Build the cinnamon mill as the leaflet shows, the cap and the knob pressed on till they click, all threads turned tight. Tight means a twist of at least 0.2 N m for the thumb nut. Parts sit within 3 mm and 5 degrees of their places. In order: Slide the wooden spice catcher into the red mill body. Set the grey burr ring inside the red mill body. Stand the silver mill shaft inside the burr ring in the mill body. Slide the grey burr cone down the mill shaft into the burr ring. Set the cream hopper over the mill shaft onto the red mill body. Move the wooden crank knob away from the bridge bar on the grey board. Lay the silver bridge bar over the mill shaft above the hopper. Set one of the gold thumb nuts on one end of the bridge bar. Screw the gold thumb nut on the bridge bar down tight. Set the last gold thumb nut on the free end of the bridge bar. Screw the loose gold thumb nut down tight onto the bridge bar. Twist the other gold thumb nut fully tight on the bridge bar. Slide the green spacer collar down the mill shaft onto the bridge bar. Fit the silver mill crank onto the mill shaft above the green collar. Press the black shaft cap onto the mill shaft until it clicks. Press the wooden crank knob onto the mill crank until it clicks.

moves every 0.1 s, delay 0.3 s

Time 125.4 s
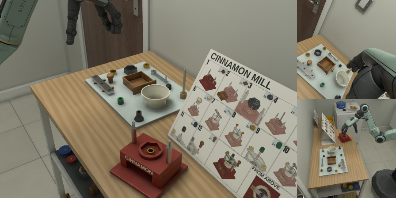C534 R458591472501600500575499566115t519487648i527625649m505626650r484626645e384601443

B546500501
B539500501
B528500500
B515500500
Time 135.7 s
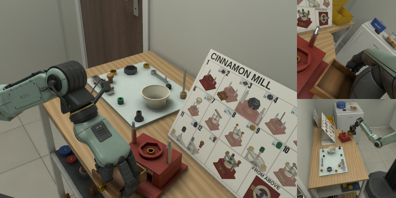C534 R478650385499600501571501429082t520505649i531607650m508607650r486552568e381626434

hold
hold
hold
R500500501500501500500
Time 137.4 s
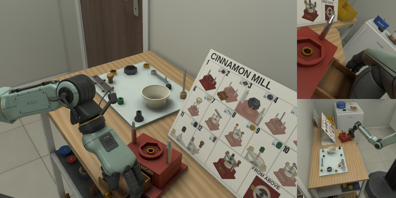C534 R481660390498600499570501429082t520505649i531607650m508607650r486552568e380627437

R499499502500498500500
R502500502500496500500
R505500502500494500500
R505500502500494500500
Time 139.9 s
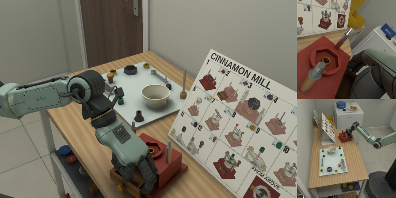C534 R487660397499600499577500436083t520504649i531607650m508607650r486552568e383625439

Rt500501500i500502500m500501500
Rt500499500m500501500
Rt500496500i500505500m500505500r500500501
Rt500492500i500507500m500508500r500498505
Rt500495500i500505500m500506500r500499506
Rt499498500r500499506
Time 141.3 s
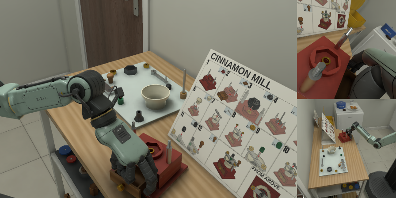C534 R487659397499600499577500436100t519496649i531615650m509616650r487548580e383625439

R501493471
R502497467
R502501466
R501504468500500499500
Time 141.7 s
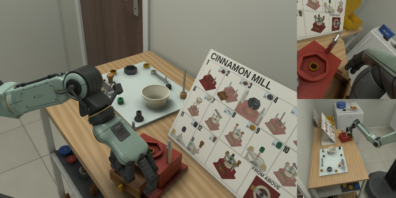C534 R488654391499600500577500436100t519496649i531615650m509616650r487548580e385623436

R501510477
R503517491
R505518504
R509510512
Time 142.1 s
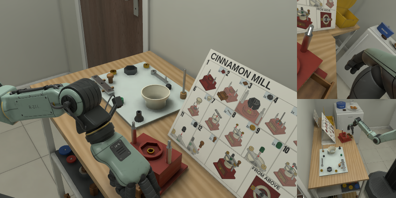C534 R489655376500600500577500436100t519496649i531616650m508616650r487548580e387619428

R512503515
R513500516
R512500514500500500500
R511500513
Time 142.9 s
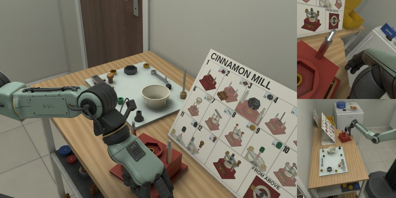C534 R497660384500600500577500436100t519496648i531616650m508616650r487548580e391616431

Rt502500500
Rt503500500
hold
R498497498t504500501
R494493493
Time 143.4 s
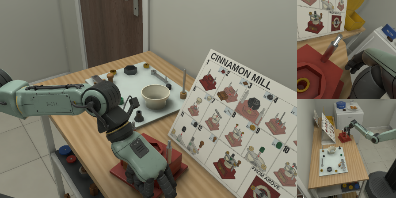C534 R498660386500600500577500437100t517497648i531616650m508616650r487548580e392615432

R493483492
R495470494t500501500
R497461497t499500499
R498460498
R499466498
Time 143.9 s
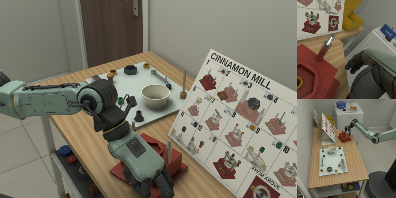C534 R497658384500600500577500436100t521496649i531615650m508616650r487548580e392616431

R499476498t499500500
R499486499
R500494499
R500499500
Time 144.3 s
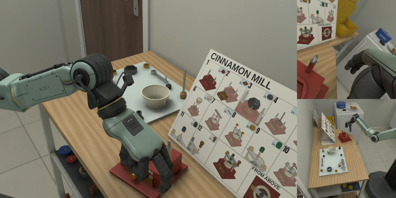C534 R496640383500600500577500436100t520497648i531616650m508616650r487548580e394612429

hold
hold
R499494507500498500500t500504500i500496500m500496500
R498487515500497500500t500508500i500493500m500493500
R498479526500496500500t500510500i500490500m500490500
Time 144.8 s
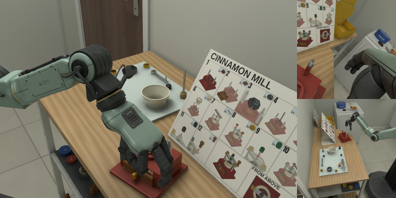C534 R495636383500600500577500436100t519497648i531616650m508616650r487548580e395611429

R497475536500494500500t500511500i500490500m500490500
R497480544500494500500t500511500i500490500m500490500
R496488549500496501500t500504500i500495500m500495500
R496495552500497501500t500503500i500495500m500495500
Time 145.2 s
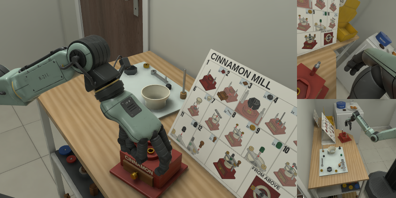C534 R495631389500600500580500440085t520504649i531608650m508609650r487548580e395612431

R496499553501497501500i500499500m500499500
R495500553501498501500t500509500i499495500m500496500r500500498
R495500552500498500500t500502500i500499500m500498500r500500501
R496500552500497500500t500505500i500496500m500496500r500500499
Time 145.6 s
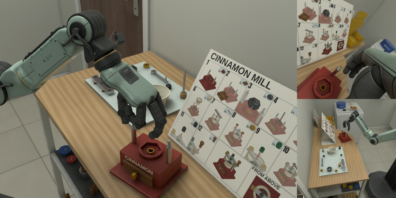C534 R493625407500600499583499445068t520513649i531599650m508600650r487548580e395615440

R496501552t500497500i500501500m499500500r500500501
R496501552501498501500m500501500
R496502552501498501500i500502500
R495503552500498500500
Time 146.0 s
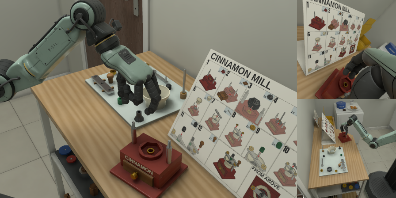C534 R490625433501600499586499448058t520518649i531595650m508596650r487548579e393619452

R496505551500498500500
R496506551501498500500
R496506551501498500500
R496507551500498501500
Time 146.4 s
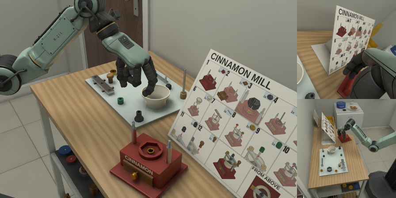C534 R488626457500600499587499451062t520516649i531596650m508597650r487548580e391621463

R496508551
R496508551500498500500
R495508551
R495508551501499500500
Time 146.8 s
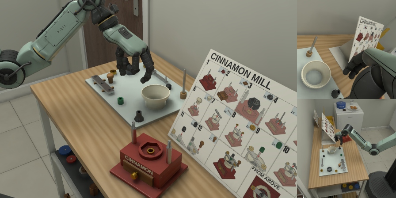C534 R486629480500600500588500453062t520516649i531597650m508597650r487548580e389621474

R496508551501498500500
R496508551
R496508551500499500500
R496508551500498500500
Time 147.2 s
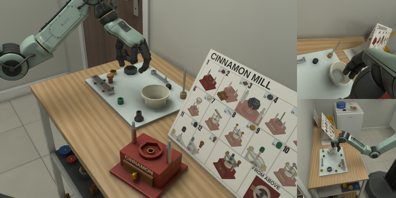C534 R483633503500600500589500455062t520516649i531597650m508597650r487548580e387620484

R495509550
R495508548501499499500
R496507544501498500500
R498505534
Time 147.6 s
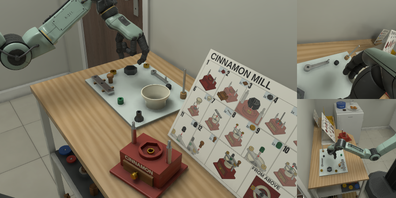C534 R481636526500600499590500457062t520516649i531597650m508597650r487548580e386616495

R498503522
R499501510
hold
R500500500
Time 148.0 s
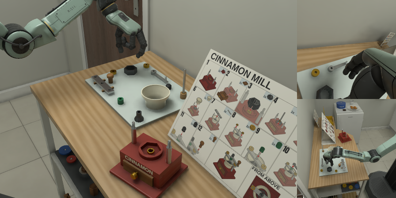C534 R479640545499600499591500459062t520516649i531597650m508597650r487548580e386611504

hold
R500501500
R500506500
R500513500
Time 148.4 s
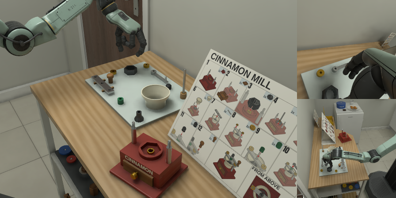C534 R479640548500600500591500459062t520516649i531597650m508597650r487548580e386610506

R500522499
R500529499
R499532500
R499529500
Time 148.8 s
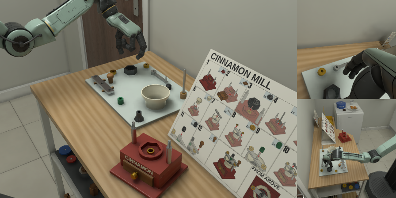C534 R479644548499600500591500459062t520516649i531597650m508597650r487548580e385611505

R500522500
R500514500
R500506500
hold
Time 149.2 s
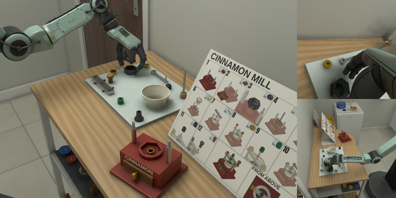C534 R479657547499600500591501459062t520516649i531597650m508597650r487548580e383614504

hold
Rt500502500i500498500m500498500
Rt500506500i500495500m500495500
Rm500495500
Rt500505500i500495500m500495500
Rt500504500i500495500m500495500
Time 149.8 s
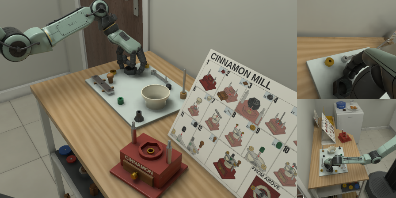C534 R479660548500600500591500459061t520516649i531596650m508596650r487548580e383614503

Ri500495500m500495500
Rt500504500i500495500m500495500
Rt500501500i500499500m500499500
Rt500508499i500497500m500497499r500500498
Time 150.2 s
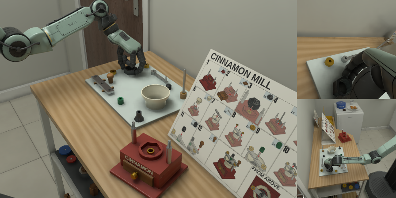C534 R479660548500600500591500459048t520522649i531589650m508589650r487548580e383614503

Rt501516497i499494499m500494498r500500496
R500499500t501521496i499491498m499491497
R500491500i499491498r500500496
R501481497t501521496i499489498m500489497r500500497
R507472486500504499500m500489497r500500497
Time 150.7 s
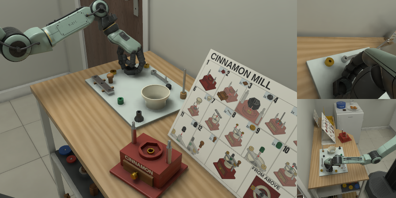C534 R479660548500600500591500459044t520524649i531587650m508587650r487548578e383614503

R513468474500508500500r500501497
R517467467500510500500r500501497
R518468463500511500500
R518468462500511500500t502521495r500501497
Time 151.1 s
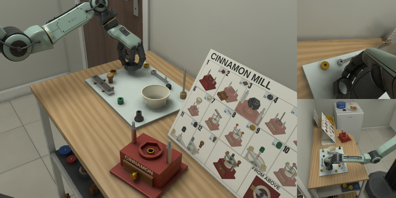C534 R480653545500600500590500457042t519525649i530586650m508587650r487548573e384614503

R518469462499511500500
R519469462499511500500
R518470462500511501500r500502499
R517473459500512501500
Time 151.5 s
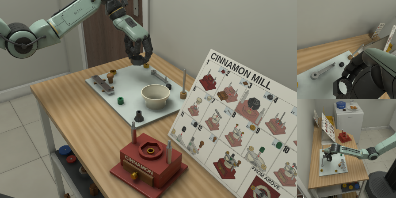C534 R487640531500600501583500445042t519525649i530586650m508586650r487549570e391609499

R516477456499513500500
R514481454499513499500
R512485452500513500500
R510491450500514500500
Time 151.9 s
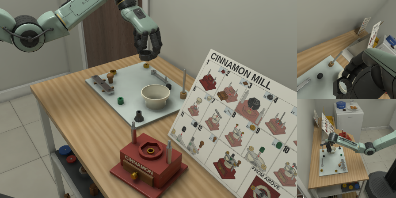C534 R497626512500600501571501429042t520525649i530586650m508587650r487552568e401601495

R509495449500515500500
R507499449499514500500
R506499449499514500500
R504501449500514500500
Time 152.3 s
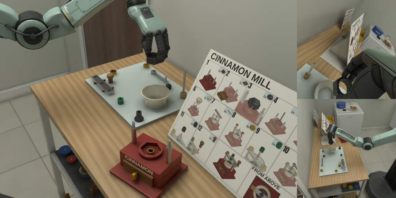C534 R502619493500600501557501418042t520525649i530586650m508587650r487552568e408595487

R501503449500514500500
R499504449499514500500
R497505449499514500500
R494507449500514500500
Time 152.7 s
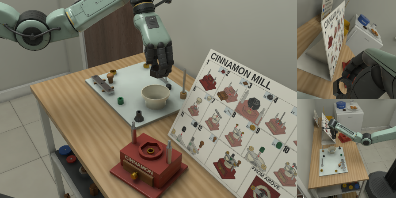C534 R506619470500600500536500407042t520525649i530586650m508587650r487552568e413592477

R492509449500513500500
R492510450499513500500
R491510450499513500500
R491510451499513500500
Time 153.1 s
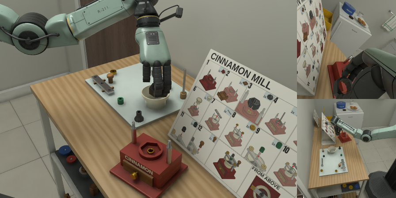C534 R505622447500600500515501401042t520525649i530586650m508587650r487552568e415590466

R491512454500512500500
R494519468500508500500
R497526483499504499500
R499525495499502499500
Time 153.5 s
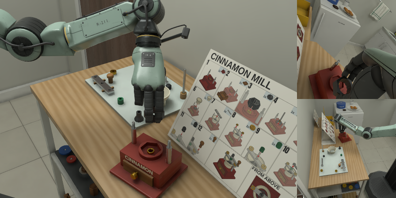C534 R502626424500600500495500400042t520525649i530586650m508587650r487552568e416589455

R500519500
R500510501
hold
hold
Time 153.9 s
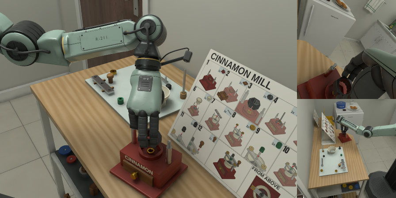C534 R500637411500600500483500401042t520525649i530586650m508587650r487552568e415590450

hold
hold
hold
R499500500
R499502500
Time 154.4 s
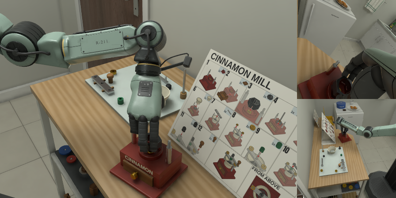C534 R500640412500600500484500401042t520525649i530586650m508587650r487552568e415590450

R499503500
R499504500
R499504500
R499503500
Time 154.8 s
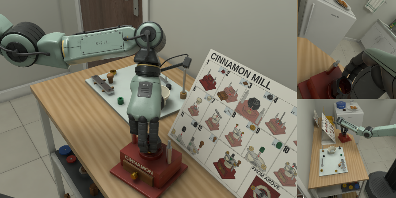C534 R500641412500600500484500401042t520525649i530586650m508587650r487552568e415591450

R500502500
R500502500
R500502501
R500503501
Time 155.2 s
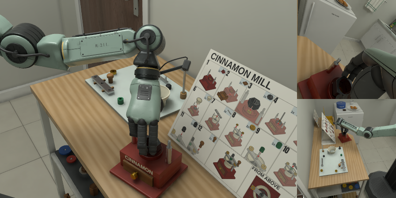C534 R499643411500600500484500401042t520525649i530586650m508587650r487552568e414592450

R500504500
R499504500
R499503500
hold
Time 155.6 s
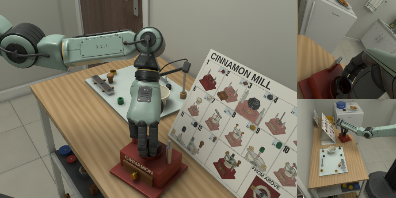C534 R500644412500600500484500401042t520525649i530586650m508587650r487552568e414592450

hold
Rt501511498i500494499m500495499
Rt499500500i500499500m500499500
Rt500499500i500501500m500501500
hold
Ri500501500m500502500
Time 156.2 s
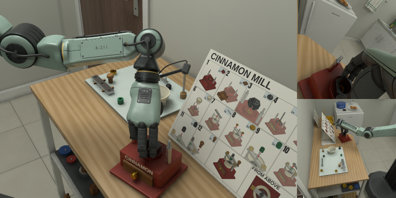C534 R499645412500600500484500401042t520525649i530586650m508586650r487552568e414592450

R500501500t500500499i500502500
Rt500496500i500506500m500506501r500500501
Rt500495500i500506500m500509501r500498505
Rt500497500m500509501r500497508
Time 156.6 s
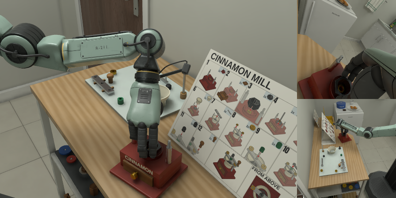C534 R499645412500600500484500401046t520522649i531588650m508587649r487552568e414592450

Ri500501500r500497508
Rm500499500r500499506
hold
R500495500r500500502
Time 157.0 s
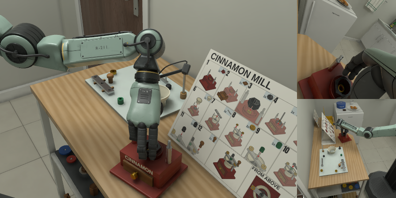C534 R499646412500600500484500401057t520518649i531594650m508595650r487550573e414592450

R500488500m500499500
R500479500
R500471500
R500471500
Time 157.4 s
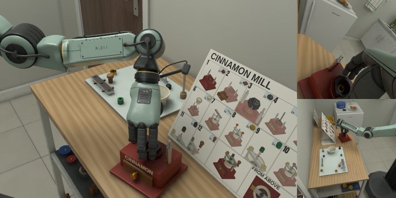C534 R499645412500600500484500401057t520518648i531594650m508595650r487549579e414592450

R500477500
R500487500
R500495500
hold
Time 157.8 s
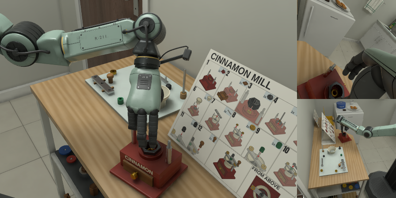C534 R499634412501600500484500401057t520518648i531594650m508594650r487548579e415590450

hold
Ri500501500m500499500
Rt500493502i498509502m499489496
Rt499482502i494519501m498469476
Rt500475500i494525499m499463454
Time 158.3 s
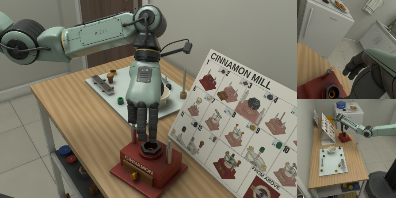C534 R499630411500600500484500401057t520518648i531594650m508594650r487548579e416589450

Rt500478497i493520496m501475450
Ri494510497
hold
Rm500500496
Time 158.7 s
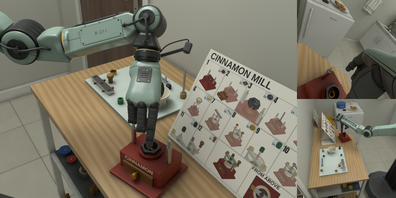C534 R500630411500600500484500401069t519500650i526615652m506561622r487548579e416589450

Rt500499500m500500498
hold
hold
R499500500500497500500t500508501i500497501
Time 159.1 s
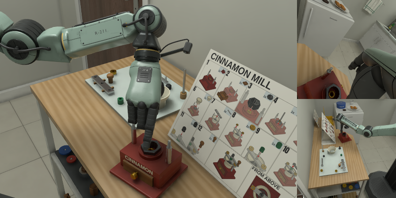C534 R500630411500600500484500401082t519488647i520625649m508553590r487548579e416589450

R500499503500493500500t500512501i500493501
R501498515500489500500t500511500i500490501
R503496529500485500500t500509500i500490500
R504494540500483500500t500508500i500491500
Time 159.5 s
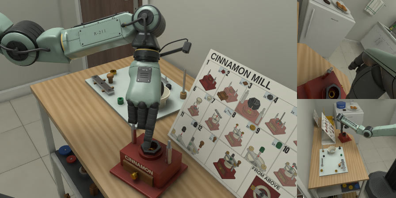C534 R499630412500600500487500401076t519492649i520623649m508553590r487548579e415590450

R505493546500482500500t500510500i500491500
R505493548500482500500t500511500i500490500
R505493547500482500500t500511500i500490500
R506493545501482500500t500511500i500490500
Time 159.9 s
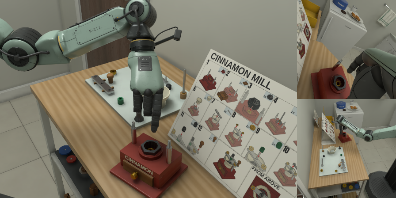C534 R501628426501600500511500401057t519505649i520609650m508553590r487548579e412597455

R507494543501481500500t500510500i500490500
R508495540500481500500t500509500i500489500
R509495538500482500500t500509500i500489500
R511494534501482500500t500509500i500489500
